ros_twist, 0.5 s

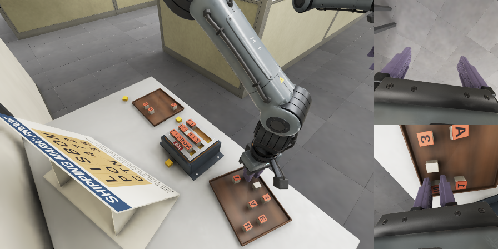R 291 -590 28, 0 1 -100, -62 -78 -1, 19. L 532 -58 217, 0 0 -100, 0 100 0, 94. Camera 257 -915 561, -34 57 -74, 87 50 -2

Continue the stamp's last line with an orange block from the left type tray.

right_twist: {linear: {x: -0.018, y: 0.003, z: 0.089}, angular: {x: 0.00, y: 0.00, z: 0.03}}
right_gripper: {position: 0.009}
left_twist: {linear: {x: 0.000, y: 0.000, z: 0.000}, angular: {x: 0.00, y: 0.00, z: 0.00}}
left_gripper: {position: 0.094}
